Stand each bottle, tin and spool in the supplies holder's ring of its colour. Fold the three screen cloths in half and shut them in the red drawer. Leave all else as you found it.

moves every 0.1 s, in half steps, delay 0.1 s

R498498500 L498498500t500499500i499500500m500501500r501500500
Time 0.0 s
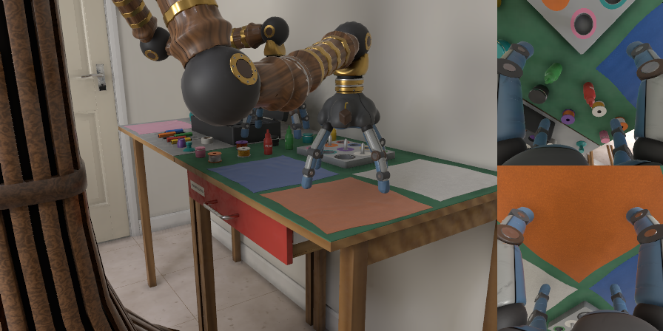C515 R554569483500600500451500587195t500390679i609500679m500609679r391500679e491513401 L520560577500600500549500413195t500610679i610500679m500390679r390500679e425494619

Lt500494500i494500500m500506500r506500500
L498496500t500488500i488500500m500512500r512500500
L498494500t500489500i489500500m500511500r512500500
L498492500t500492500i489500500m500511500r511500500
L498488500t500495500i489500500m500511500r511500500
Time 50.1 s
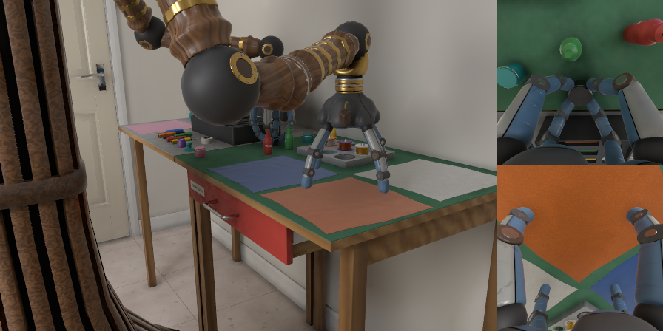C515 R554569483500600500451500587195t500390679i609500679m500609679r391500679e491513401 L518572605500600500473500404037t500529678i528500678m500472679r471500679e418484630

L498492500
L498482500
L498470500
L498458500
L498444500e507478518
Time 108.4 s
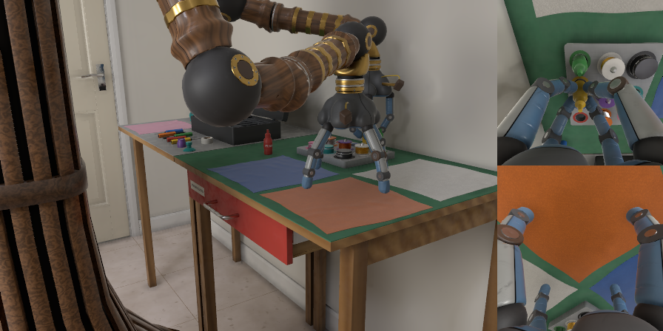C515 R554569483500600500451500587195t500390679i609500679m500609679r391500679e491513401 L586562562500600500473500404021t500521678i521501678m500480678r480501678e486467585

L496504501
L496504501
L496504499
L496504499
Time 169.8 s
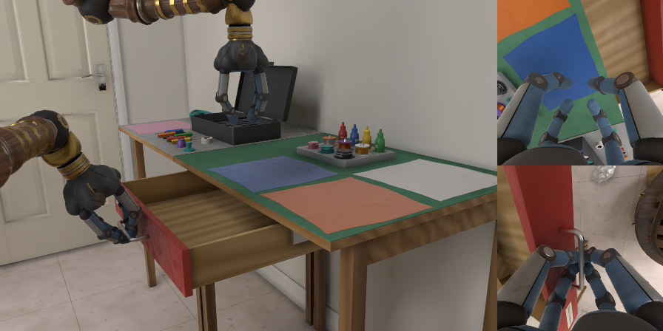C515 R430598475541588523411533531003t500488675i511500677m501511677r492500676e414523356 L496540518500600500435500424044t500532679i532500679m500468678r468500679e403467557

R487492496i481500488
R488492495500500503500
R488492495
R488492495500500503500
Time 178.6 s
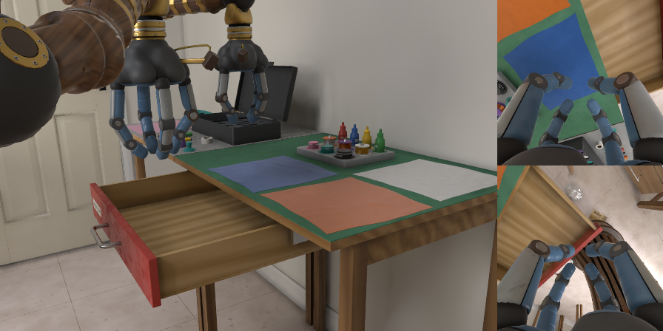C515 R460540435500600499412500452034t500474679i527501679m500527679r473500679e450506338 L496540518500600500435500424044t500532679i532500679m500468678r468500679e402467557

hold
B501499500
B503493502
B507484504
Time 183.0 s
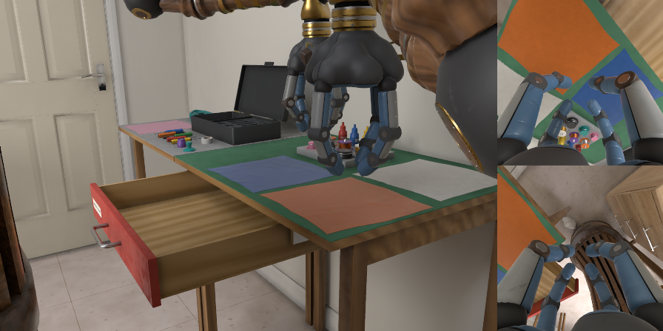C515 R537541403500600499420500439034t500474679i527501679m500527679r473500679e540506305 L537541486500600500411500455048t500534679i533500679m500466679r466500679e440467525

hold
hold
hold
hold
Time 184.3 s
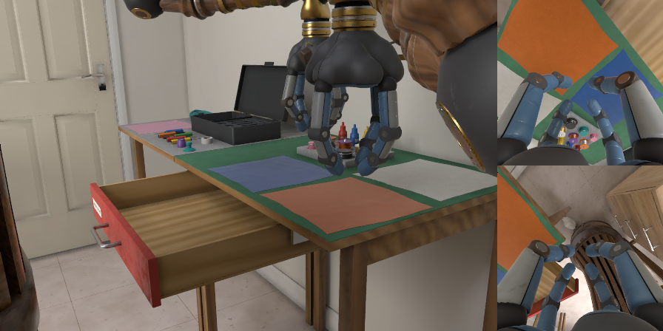C515 R537541403500600499420500439034t500474679i527501679m500527679r473500679e540506305 L537540486500600500411500455048t500534679i533500679m500466679r466500679e440467525

R495502497501502502500
R495502497
R495502494498502501500
R494504492498502501500e490508500
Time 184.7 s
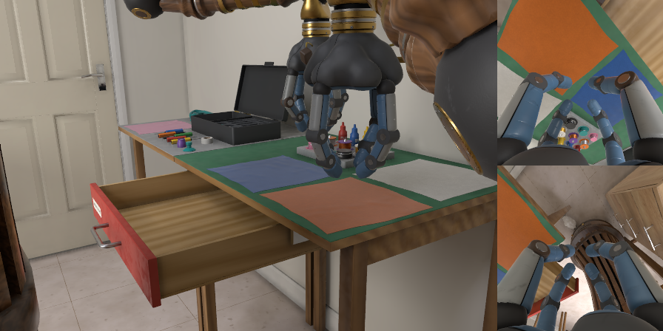C515 R537542402499600500420499440034t500474679i527501679m500527679r473500679e539506304 L537540486500600500411500455048t500534679i533500679m500466679r466500679e440467525

R492506494500502503500
R491506495500502503500
R489506493500502503500
R491506492501504504500e483508496
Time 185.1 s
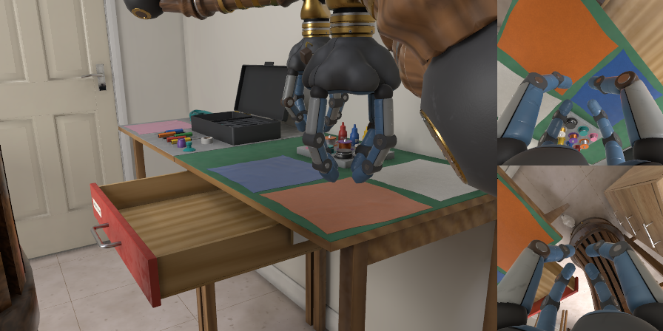C515 R535543401497600499419497441034t500474679i527501679m500527679r473500679e537507303 L537540486500600500411500455048t500534679i533500679m500466679r466500679e440467525

R488506492501504504500e479510494
R485508491501504504500e482508494
R486508493500504503500e483506496
R488508492500504503500e481508495
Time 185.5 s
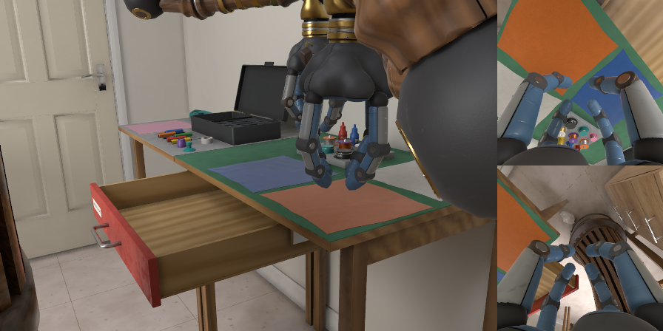C515 R533545400494600500418495444034t500474679i527501679m500527679r473500679e533509301 L537540486500600500411500455048t500534679i533500679m500466679r466500679e440467525

R485510491501504504500e479508494
R484510493502504506500e478510495
R482508494501504507500e476510496
R482508494499506506500e475510498
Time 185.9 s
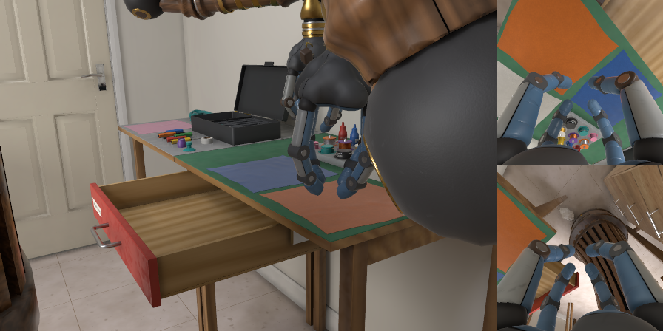C515 R529547398490600501416492446034t500474679i527501679m500527679r473500679e529510299 L537541486500600500411500455048t500534679i533500679m500466679r466500679e440467525

R482508494501506504500e473508496
R481508495502506506500e473510496
R479508497502506506500e472512497
R479506497502506506500e470512499
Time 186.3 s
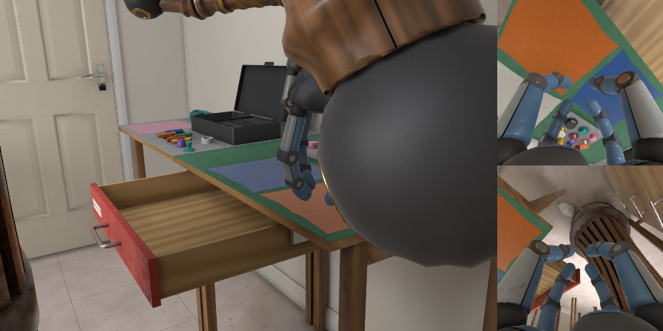C515 R525549397486599503414489450034t500474679i527501679m500527679r473500679e523512297 L537541486500600500411500455048t500534679i533500679m500466679r466500679e440467525

R479506499502506506500e469510500
R477506501504506507500e467510501
R477506501504506507500e467512501
R478504502504506507500e467512504
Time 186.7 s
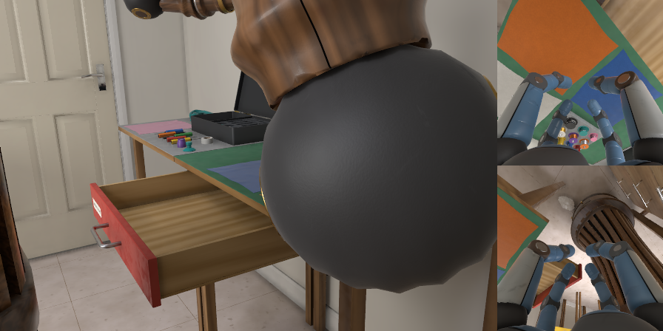C515 R521551398482598505412486454034t500474679i527501679m500527679r473500679e516514296 L537540486500600500411500455048t500534679i533500679m500466679r466500679e440467525

R478502505504506507500e467512507
R478502508504508507500e465510508
R476502509505508506500e465512508
R478500511505508506500e464512509
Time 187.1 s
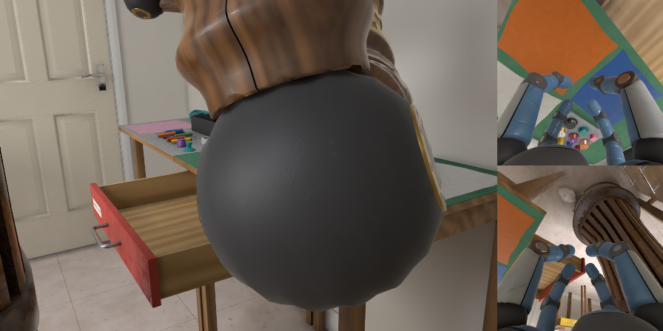C515 R516551399477597509411483458034t500474679i527501679m500527679r473500679e509516297 L537540486500600500411500455048t500534679i533500679m500466679r466500679e440467525

R479498512505508506500e463512512
R480496517506508508500e465510514
R481496518506508508500e466510515
R484494518507508505500e464510516
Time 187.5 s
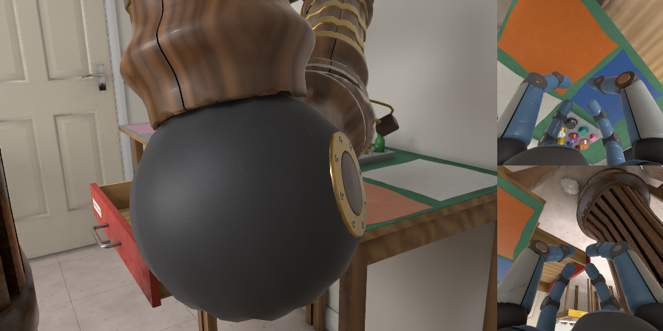C515 R512551403473595515409480463034t500474679i527501679m500527679r473500679e501518298 L537540486500600500411500455048t500534679i533500679m500466679r466500679e440467525

R484492521507508505500e466512518
R485490523508508506500e468512521
R488490523508508506500e468510521
R490488526509508505500e469510523
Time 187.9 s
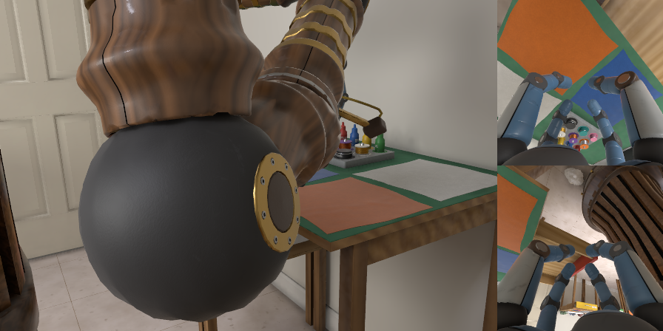C515 R508549409469592523408477468034t500474679i527501679m500527679r473500679e493520301 L537541486500600500411500455048t500534679i533500679m500466679r466500679e440467525

R492486528509508505500e471508524
R493484529509508505500e473508527
R497482531509510505500e474508529
R500482531510510502500e476508530
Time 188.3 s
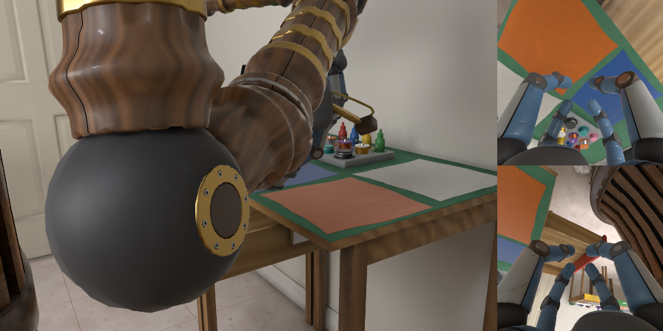C515 R507546416467589531407476472034t500474679i527501679m500527679r473500679e487522306 L537540486500600500411500455048t500534679i533500679m500466679r466500679e440467525

R503478532510508502500e479508531
R505478532511508504500e481508531
R507476533513510503500e483506532
R511474532511510501500e485506533
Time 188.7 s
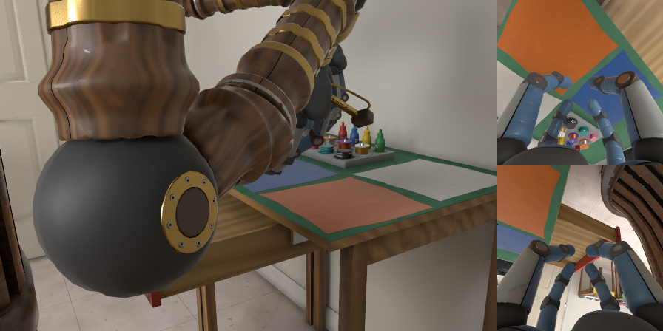C515 R508542424468586540406476477034t500474679i527501679m500527679r473500679e482524312 L537541486500600500411500455048t500534679i533500679m500466679r466500679e440467525

R514472533511510501500e488506533
R517472533511510501500e490504535
R520472530510508500500e492504535
R523470531512508498500e497504534
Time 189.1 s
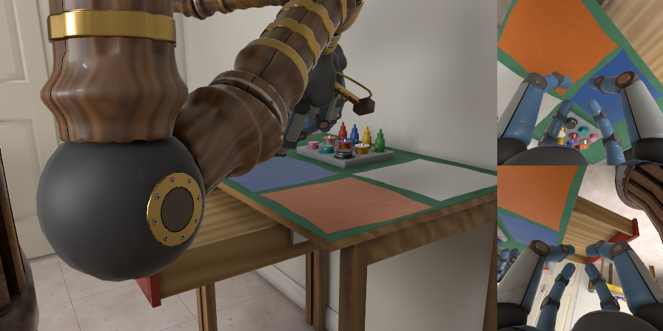C515 R512536431471582549404477482034t500474679i527501679m500527679r473500679e479525319 L537540486500600500411500455048t500534679i533500679m500466679r466500679e440467525

R526470528512510498500e498504533
R527468527512510498500e501504533
R532466526512510498500e504502533
R533466525510510497500e507502533
